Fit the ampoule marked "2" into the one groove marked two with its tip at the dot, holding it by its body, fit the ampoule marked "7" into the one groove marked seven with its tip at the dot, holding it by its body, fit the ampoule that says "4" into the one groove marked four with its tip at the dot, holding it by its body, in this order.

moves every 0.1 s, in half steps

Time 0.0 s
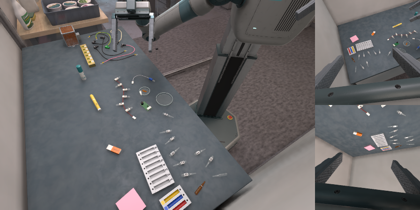C551 R477587385498565424600494492128e493614481 L590539334426564481474499597128e707453374

R501500502 L501502502
Re498504491
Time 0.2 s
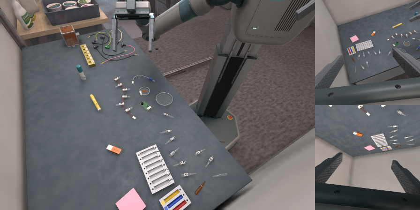C551 R477587385498565424599494492128e492614481 L590539334426564481474499597128e707453374

Re498514476
Re498520463
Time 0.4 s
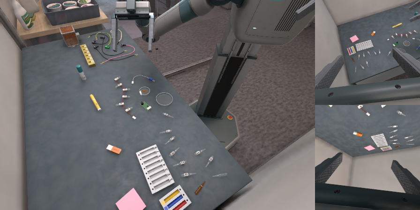C551 R477587386498565424599494492128e492615479 L590539334426564481474499597128e707453374

Re498522457
R502504499501498502460e497520459
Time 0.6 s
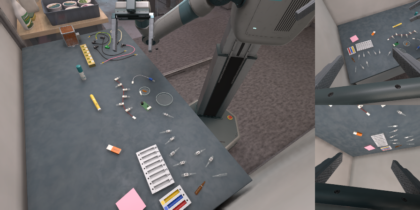C551 R477587386498565424599494492128e492617476 L590539334426564481474499597128e707453374

R499510490504496505460e492508468
R499518474507490512460
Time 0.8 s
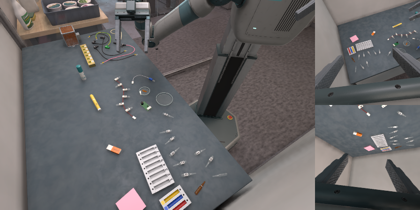C551 R477588384498566425600496493088e492619472 L590539334426564481474499597128e707453374

R505530446514480523460
R514544423520470530460
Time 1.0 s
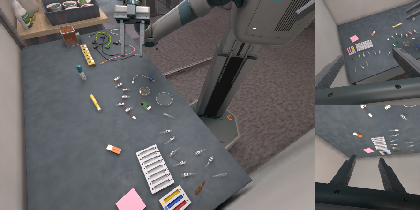C551 R477591379498569428600503500048e490618471 L590539334426564481474499597128e707453375

R525554409524462535466
R533558402524460535500
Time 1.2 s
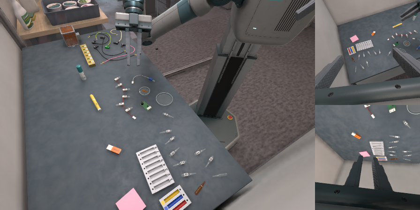C551 R479596371498574433598513512025e486614468 L590539334426564481474499597128e707453375

R544556403524458535500
R554556405523458533500
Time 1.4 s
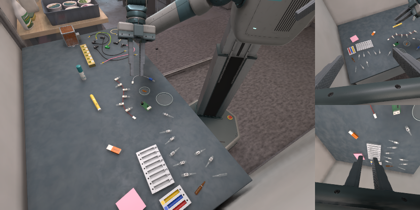C551 R483600362499579439594522526025e480608465 L590539334426564481474499597128e707453375

R565556412523458530500
R570554418520458527500
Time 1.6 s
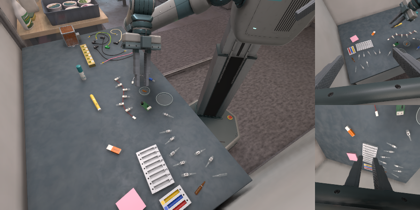C551 R489606354498583445588528539025e474601459 L590539334426564481474499597128e707453375

R567550434519460523500
R562544446517464520500
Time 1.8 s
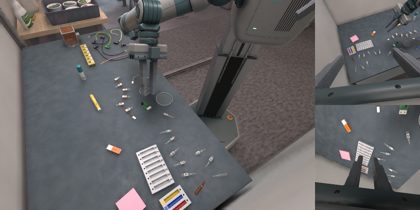C551 R494610348498587450580531551025e468592453 L590539334426564481474499597128e707453375

R558540454514468517500e462428430
R553538458514470514500e474450422
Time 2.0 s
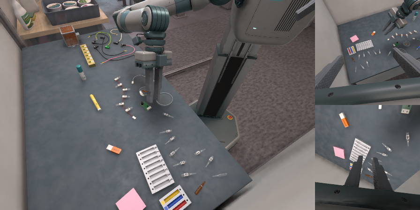C551 R498613345498588453575532558025e464585447 L590539334426564481474499597128e707453375

R548538460513470513500e495494419
R545538460513470513500e512534412
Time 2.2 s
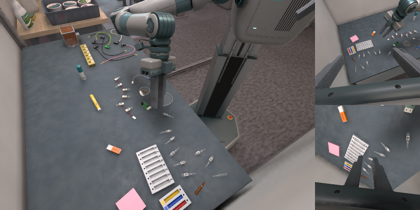C551 R503617340498591458566533568025e463583439 L590539334426564481474499597128e707453375

R551544452516464513500e528560396
R559552440520456515500e541570377 L503500503
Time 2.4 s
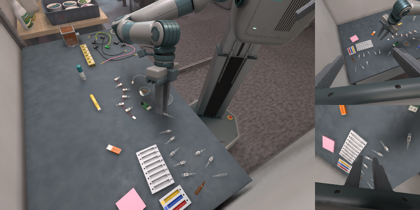C551 R506620337499592461559532574025e465588431 L590539334426564481474499597128e707453375

R566560429523450518500e551560361
R566566424524446516500e546534365
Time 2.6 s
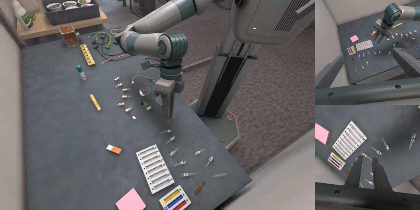C551 R513627329500595470542528586025e469594419 L590539334426564481474499597128e707453375

R562570422524444516500e547520372
R558572423524444514500e546506381
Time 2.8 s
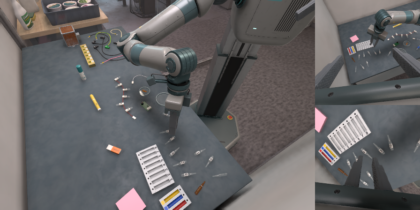C551 R518633322500597477525522594025e473596407 L590539334426564481474499597128e707453375

R557574424525444511500e550502385
R554576424523444509500e556504393
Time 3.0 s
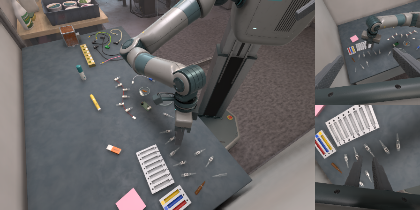C551 R522638317500599483512517598025e478596396 L590539334426564481474499597128e707453375

R549580431522446505500
R544580440521448503500
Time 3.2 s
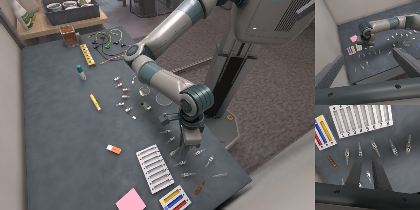C551 R527647309500600493491507599025e484597387 L590539334426564481474499597128e707453375

R532572455517458502500
R521556472511468501500
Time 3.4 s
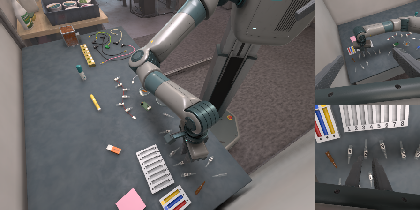C551 R530653305500600499478501597025e489598381 L590539334426564481474499597128e707453375

R508536488506482501500
R503518497
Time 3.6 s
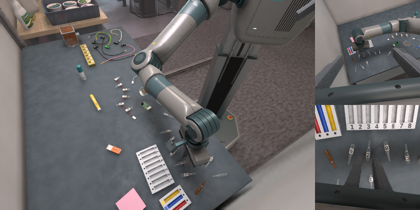C551 R531656304500600501473499596025e491599378 L590539334426564481474499597128e707453375

hold
hold
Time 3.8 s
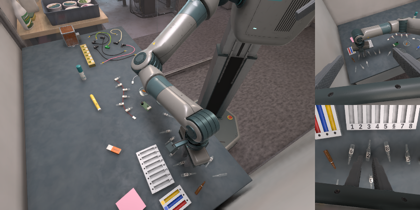C551 R531656304500600500472500596025e491599378 L590539334426564481474499597128e707453375

hold
hold
R498512501500496500500
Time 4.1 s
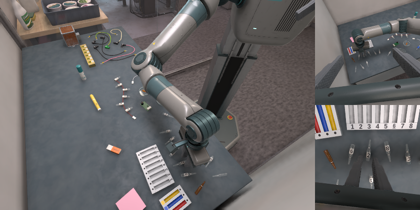C551 R531656304500600500472500596025e491599378 L590539334426564481474499597128e707453375

R497522503500492500500
R497526503500492500500
